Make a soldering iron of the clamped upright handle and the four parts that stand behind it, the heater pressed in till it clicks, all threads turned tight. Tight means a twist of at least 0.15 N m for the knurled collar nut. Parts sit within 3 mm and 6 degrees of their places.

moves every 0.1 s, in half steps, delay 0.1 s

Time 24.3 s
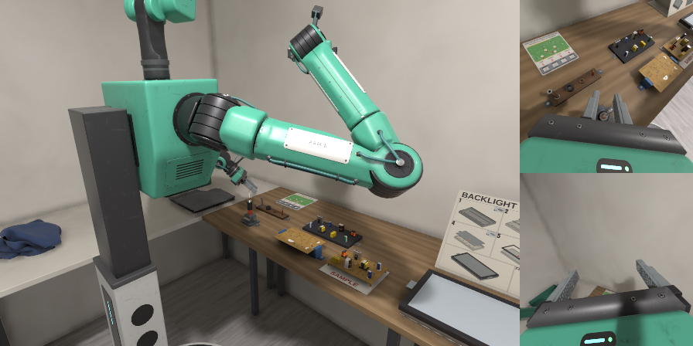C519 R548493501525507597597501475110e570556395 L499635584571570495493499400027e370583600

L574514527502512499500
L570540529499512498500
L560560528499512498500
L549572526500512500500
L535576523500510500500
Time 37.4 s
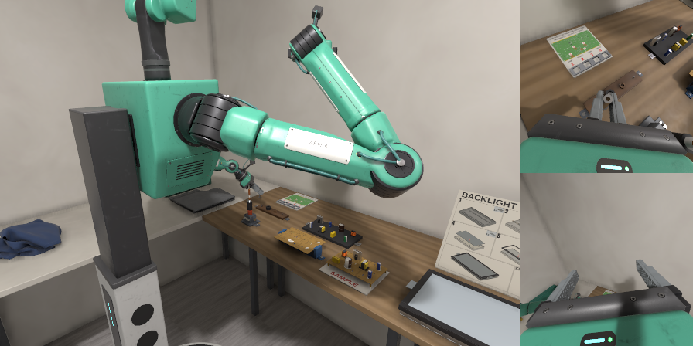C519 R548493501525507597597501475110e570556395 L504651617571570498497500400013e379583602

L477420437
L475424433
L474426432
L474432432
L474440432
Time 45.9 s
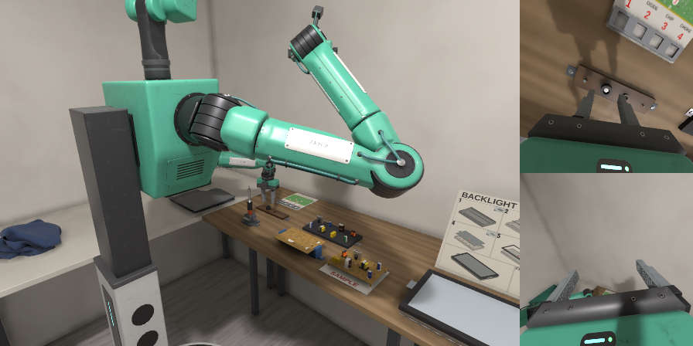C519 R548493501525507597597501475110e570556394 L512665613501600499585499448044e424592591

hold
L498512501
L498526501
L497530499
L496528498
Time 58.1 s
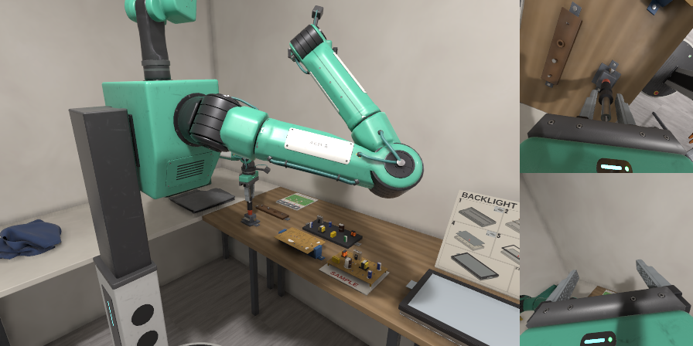C519 R548493501525507597597501475110e570556395 L489647582499600499465499406035e401578605

L499498498502392499500
L499498498502392499500
L499498498500394500500
L497498499500392500500
L498498501502390499500e498522485
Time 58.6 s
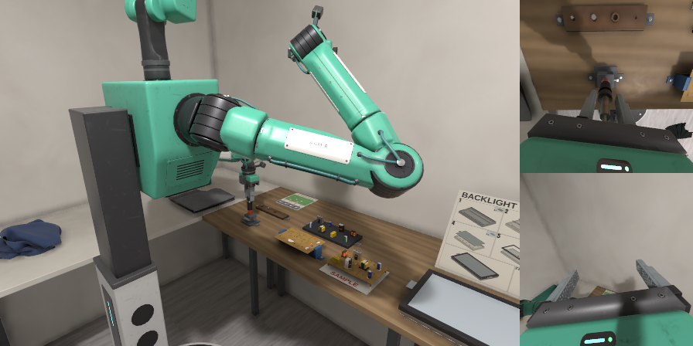C519 R548493501525507597597501475110e570556395 L489647582500600499562499421035e399586601

L497500499500392500500
L497500499500392500500
L497498499500394500500
L500498500500394500500
L497498499501392502500
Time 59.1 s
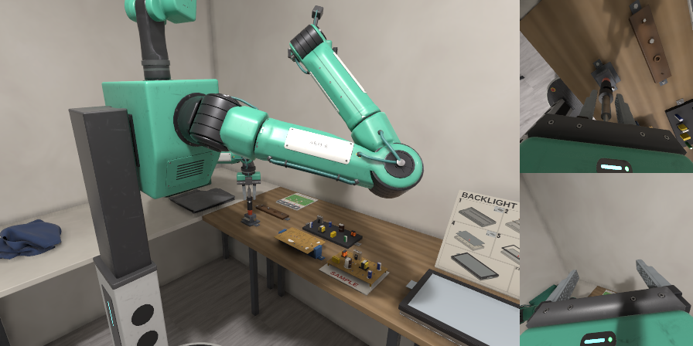C519 R548493501525507597597501475110e570556395 L489647583500600499599500513035e397593596

L497498499501392502500
L497498499500398500500
L497500499500438500500
hold
hold
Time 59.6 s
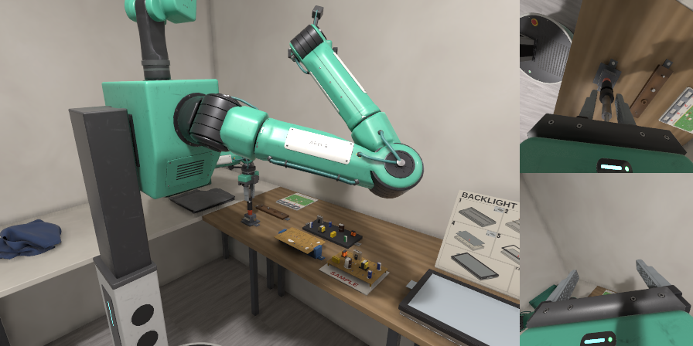C519 R548493501525507597597501475110e570556395 L489647583500600499553501585035e397602589

hold
L499498498500500500466
hold
hold
hold
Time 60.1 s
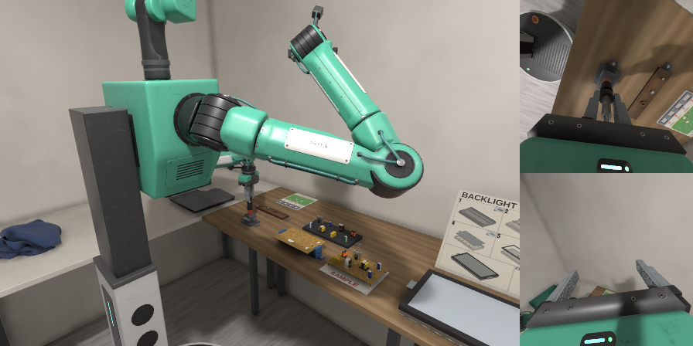C519 R548493501525507597597501475110e570556395 L489647583499600499552501586025e397602589

L499498498502524499500
L499498498500568500500
L499498498499598498500
L499498498499606498500
L499498498500608500500
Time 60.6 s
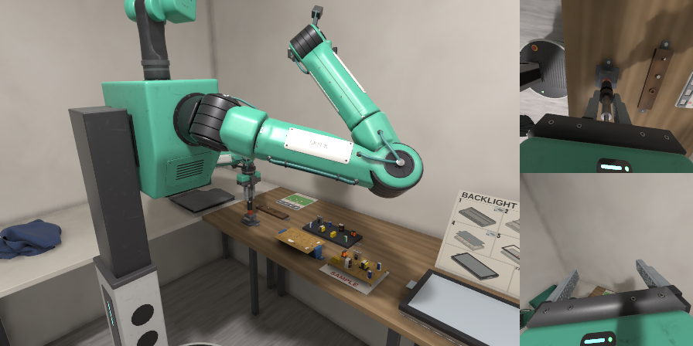C519 R548493501525507597597501475110e570556395 L489647583500600499583501555025e397598593

L499498498499606498500
L499498498499608498500
L499498498500608500500
L501498497499608498500
L501500497499608498500
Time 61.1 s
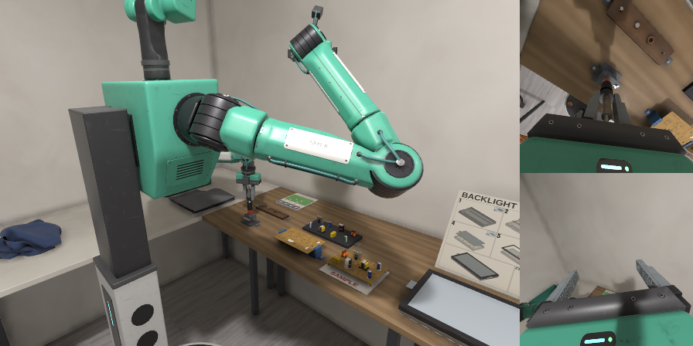C519 R548493501525507597597501475110e570556395 L489647583499600499591500458025e399589599

L501500497500606500500
L501500497499606498500
L501500497499606498500
L501500497500608500500
L502500496500608500500
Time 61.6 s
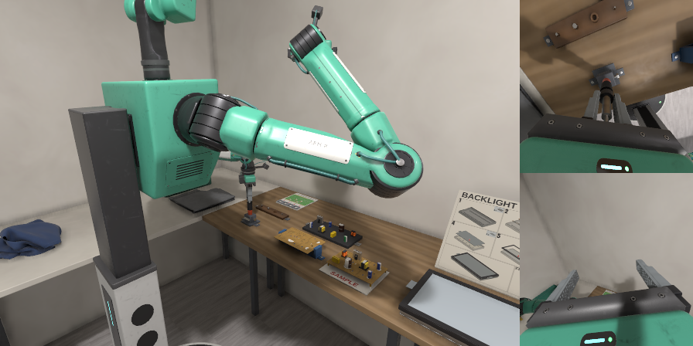C519 R548493501525507597597501475110e570556395 L489647583500600500512500401025e400581604

L502500496497608499500
L502500496497606499500
L502500496500606500500
L501500494498608501500
L501500494498608501500
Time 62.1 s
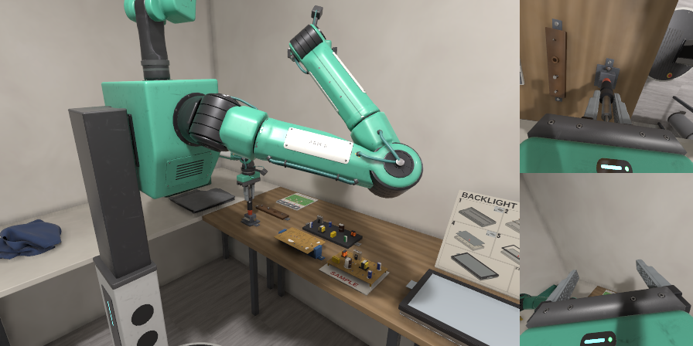C519 R547493501525507597597501475110e570556395 L489647583500600500422500438025e402574607

L501500494498606501500
L500500496498608501500
L500500496498608501500
L500500496498606501500
L500500496498606501500
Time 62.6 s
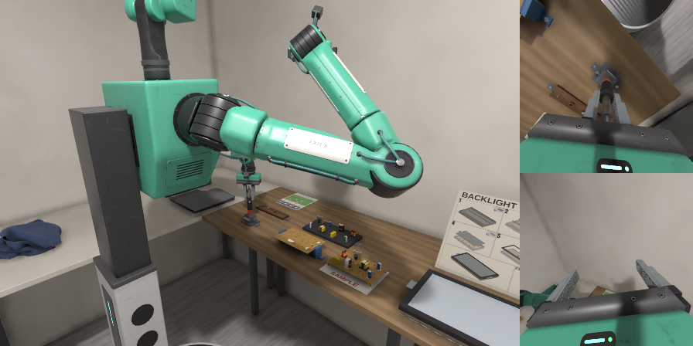C519 R548493501525507597597501475110e570556395 L489647583500600500406500534025e405568610

L500500496498608501500
L500500496498608501500
L500500496498606501500
L498500497498582501500
L498500497500540500500
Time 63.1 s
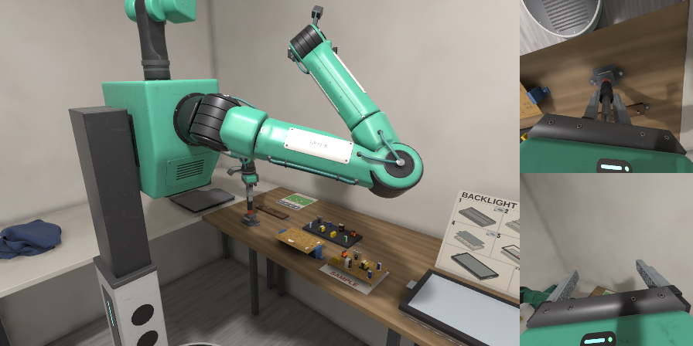C519 R548493501525507597597501475110e570556395 L489647583500600500480500598025e407563611

hold
hold
L498500497500500500510
hold
L499500498500492500500
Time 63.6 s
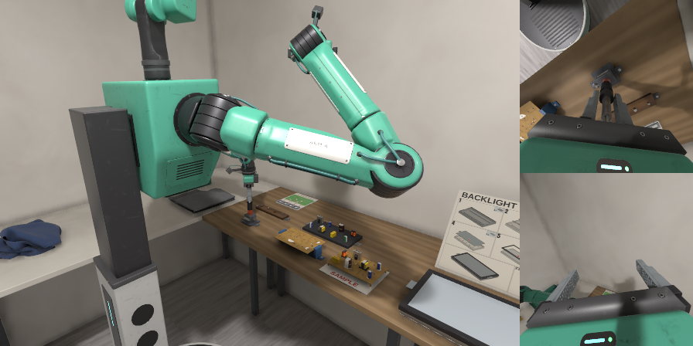C519 R548493501525507597597501475110e570556395 L489648583500600500498500600035e408562611

L498498501500454500500
L497498499500412500500
L497498499500394500500
L497498499500392500500
L498498501500392500500
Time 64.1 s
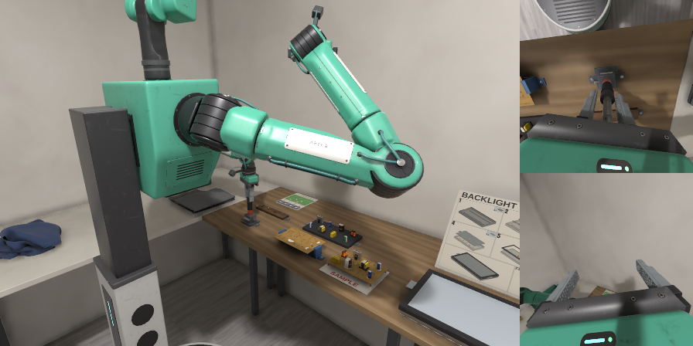C519 R548493501525507597597501475110e570556395 L489648582500600499446500584035e406565611

L499500498500394500500
L499498498500392500500
L497498499502392499500
L497500499502392499500e496518493
L497500499500392500500
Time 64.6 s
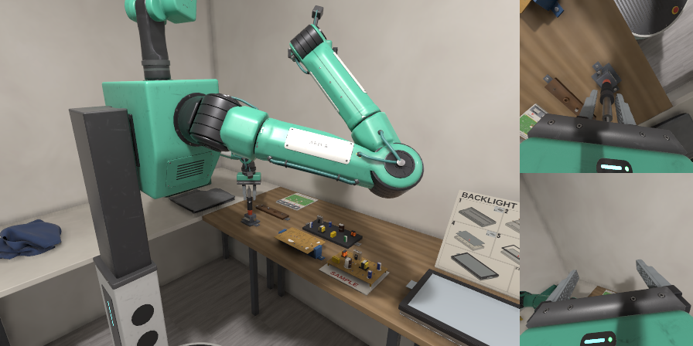C519 R548493501525507597597501475110e570556395 L489648582500600499400500497035e404571608

L499498498500392500500
L499498498500392500500
L499498498500392500500
L498498501500392500500
L497498499502392499500
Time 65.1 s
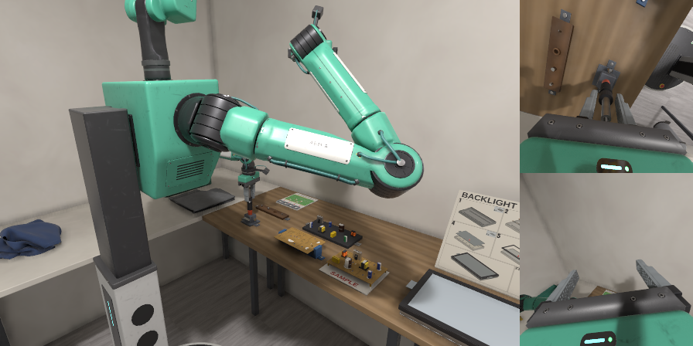C519 R548493501525507597597501475110e570556395 L489648582499600499451499413035e402577606

L497500499502394499500
L499500498500392500500
L499498498500390500500e499522487
L497498499500392500500
L497498499500392500500
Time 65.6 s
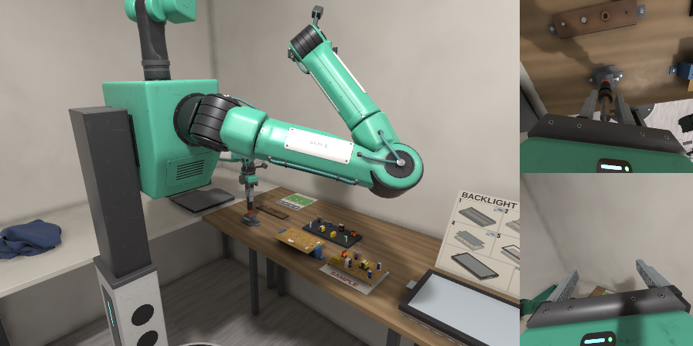C519 R548493501525507597597501475110e570556395 L489648582500600499549499413035e399584602

L497498499500392500500
L497498499501392502500
L499500498501392502500
L499500498500392500500
L498498501502392499500
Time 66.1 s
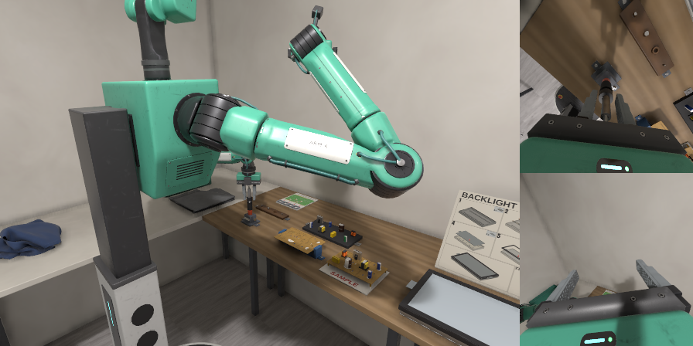C519 R548493501525507597597501475110e570556395 L489648582500600499600500497035e398592597

L497498499500392500500
L497498499500392500500e503528475
L498498501501398502500
L497498499500438500500
L497500499500478500500
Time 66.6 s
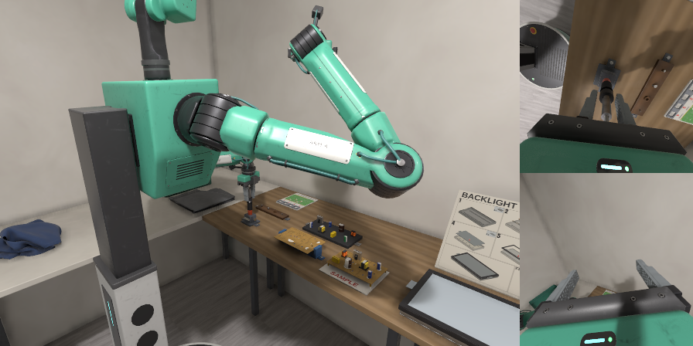C519 R548493501525507597597501475110e570556395 L489648583500600499556501583035e397601590

hold
hold
L497498499500502500466
hold
hold
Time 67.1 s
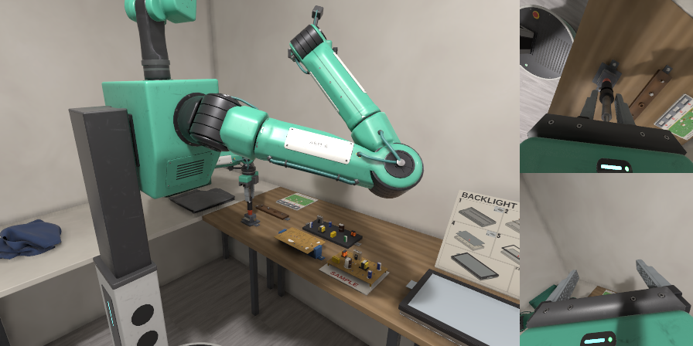C519 R548493501525507597597501475110e570556395 L489648583500600499548501588025e397602589

hold
L499498498500506500500
L499498498500546500500
L499498498500588500500
L499498498499604498500
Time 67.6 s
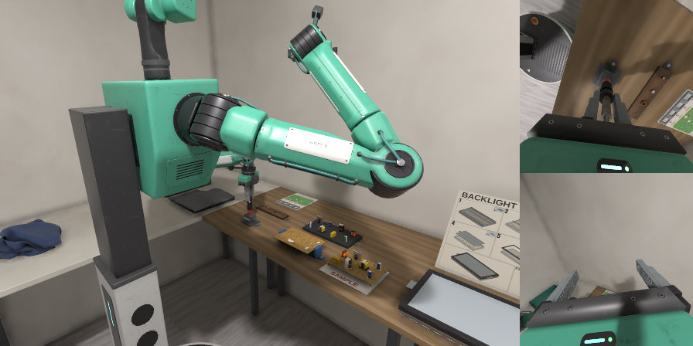C519 R548493501525507597597501475110e570556395 L489648583499600499560501580025e397600590

L499498498499606498500
L499498498499608498500
L499498498499608498500
L499498498499608498500
L501498497499608498500
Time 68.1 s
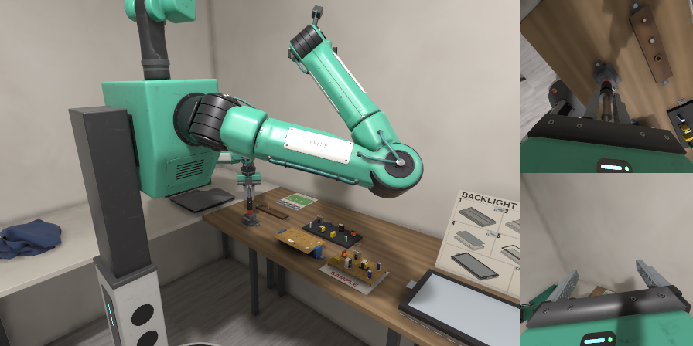C519 R548493501525507597597501475110e570556395 L489648583499600499600501491025e398591598

L501498497499608498500
L501498497499608498500
L501500497499610498500
L501500497499608498500
L501500497499608498500
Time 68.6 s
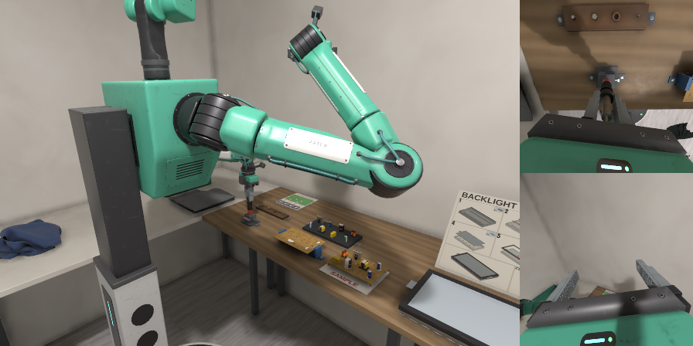C519 R548493501525507597597501475110e570556395 L489648583500600500544500410025e400583603

L502500496500608500500
L502500496498608501500
L502500496497608499500
L502500496497610499500
L501500494497608499500
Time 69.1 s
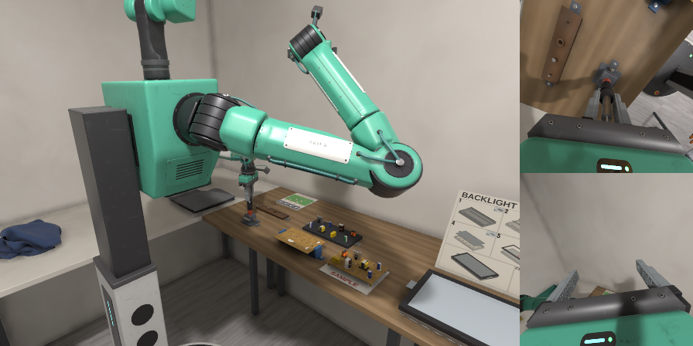C519 R547493501525507597597501475110e570556395 L489648583499600500446500416025e402576606

L501500494498608501500
L501500494498608501500
L501500494498610501500
L500500496498608501500
L500500496498608501500
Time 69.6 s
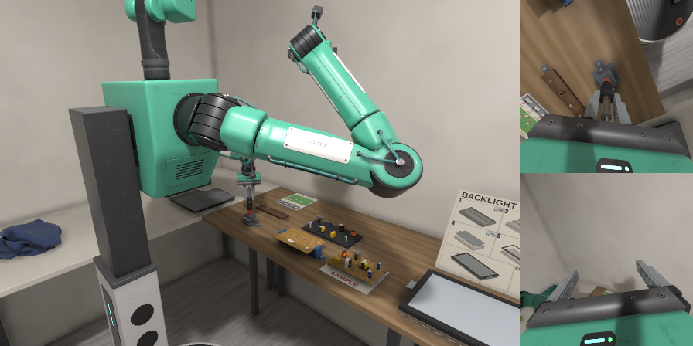C519 R548493501525507597597501475110e570556395 L489648583500600500400500503025e404570609

L500500496498610501500
L500500496498608501500
L500500496498608501500
L500500496499608503500
L498500497499602503500
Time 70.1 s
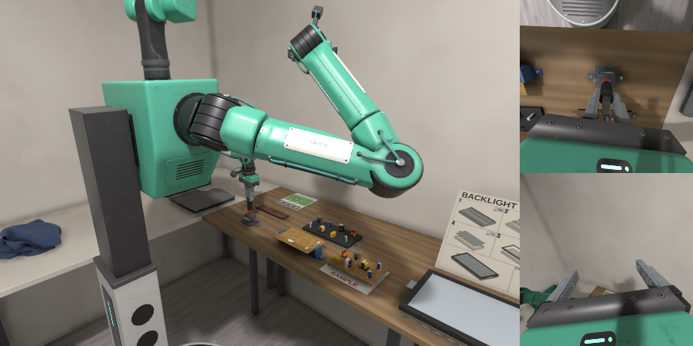C519 R548493501525507597597501475110e570556395 L489648583500600500451500587025e406564611

L498500497500562500500
hold
hold
L498500497500500500500
hold
L498500497500500500510
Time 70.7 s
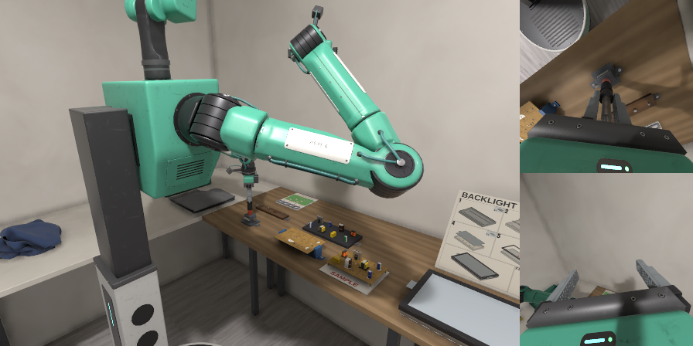C519 R548493501525507597597501475110e570556394 L489648583500600500498500600025e408561611

hold
hold
hold
L500498500500492500500
L498498501500456500500
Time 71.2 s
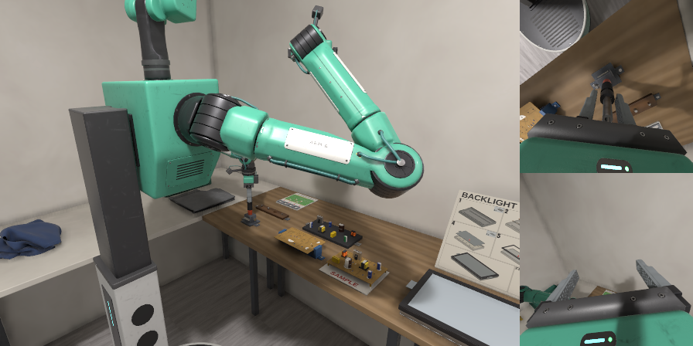C519 R548493501525507597597501475110e570556394 L489648582500600500498500600035e408562611

L497498499500418500500
L497500499500400500500
L498498501502398499500
L497498499502396499500
L497498499500396500500
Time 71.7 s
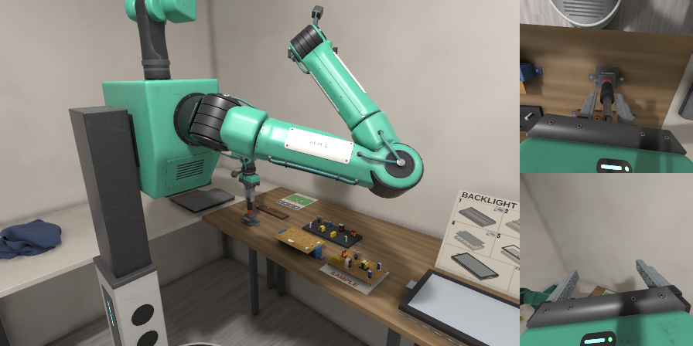C519 R548493501525507597597501475110e570556395 L489648583500600500433500574035e406566610

L498500501500398500500
L497500499500398500500
L497498499500398500500
L497498499502396499500e496516493
L498498501502398499500
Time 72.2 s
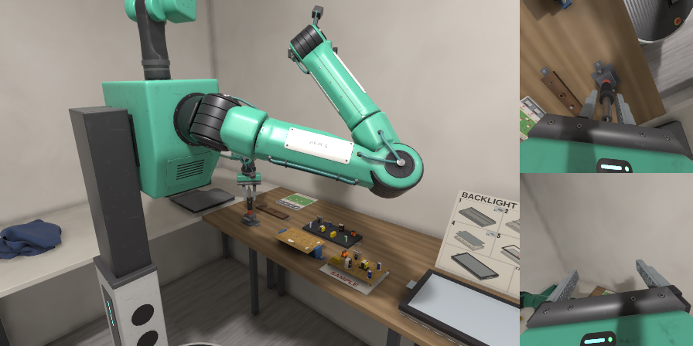C519 R548493501525507597597501475110e570556395 L489648583499600499401499485035e403572608

L498498501500398500500
L499498498500398500500
L499498498502396499500
L497500499502396499500
L497500499500404500500
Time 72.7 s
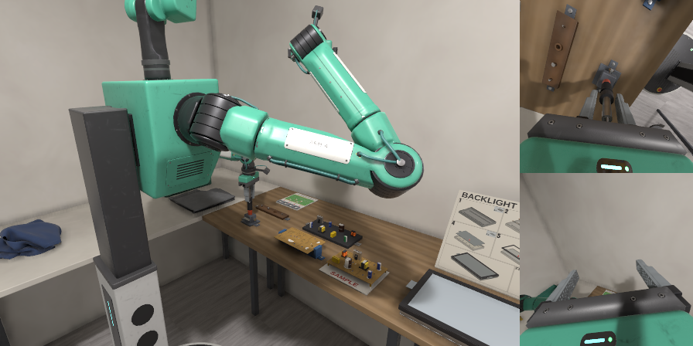C519 R548493501525507597597501475110e570556394 L489648583499600499458499409035e401577606

L497498499500440500500
hold
hold
hold
L499498498500500500466
hold
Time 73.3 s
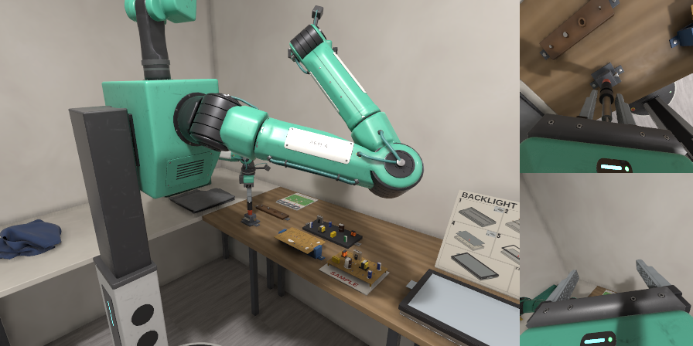C519 R548493501525507597597501475110e570556394 L489648583500600499503499400035e400581604

hold
hold
L497498499500522500500
L497500499500562500500
L497500499500588500500
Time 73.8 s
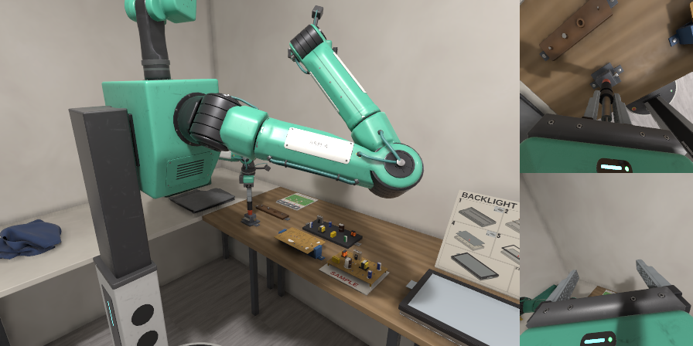C519 R548493501525507597597501475110e570556394 L489648583499600499496499400025e401580604

L497500499500594500500
L499500498500596500500
L499500498500596500500
L499500498500596500500
L499500498500596500500
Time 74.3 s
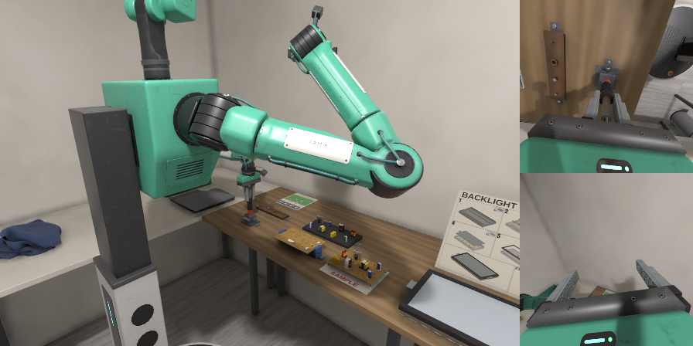C519 R548493501525507597597501475110e570556394 L489648583499600500421499439025e403574607

L499500498498596501500
L499500498498596501500
L499500498498596501500
L499500498498596501500
L499500498500588500500
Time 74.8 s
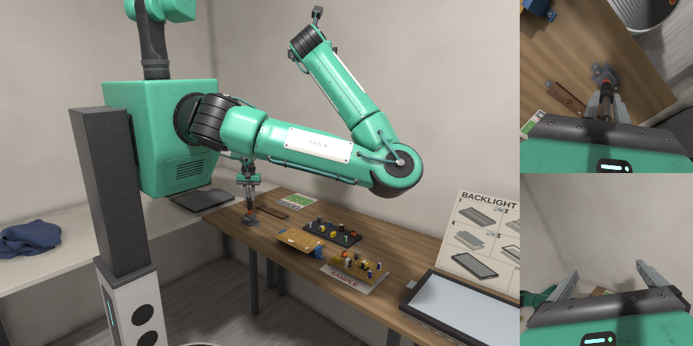C519 R548493501525507597597501475110e570556395 L489648583500600500403500526025e405569609

L499500498500576500500
L501500497500568500500
L501500497500564500500
L501500497500550500500
L501500497500526500500
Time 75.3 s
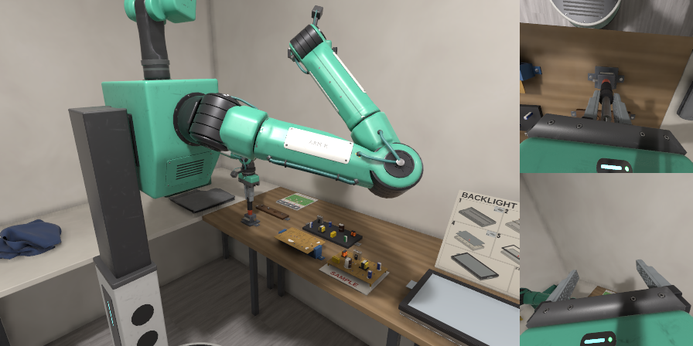C519 R548493501525507597597501475110e570556395 L489648583500600500444500583025e406565610

hold
hold
L501500497500502500525
hold
hold
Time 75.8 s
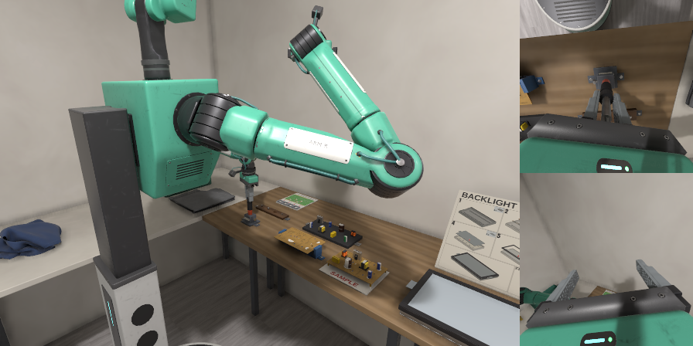C519 R548493501525507597597501475110e570556394 L489648583499600500453500588030e407564611

hold
L497496499
L497482499
L498464501
L498442501
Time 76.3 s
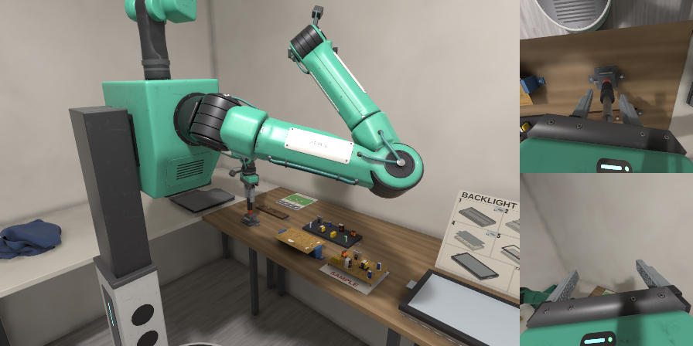C519 R548493501525507597597501475110e570556394 L489647582499600500454500589050e407564611

L498424501
L497408499
L497402499
L497404502
L498414501
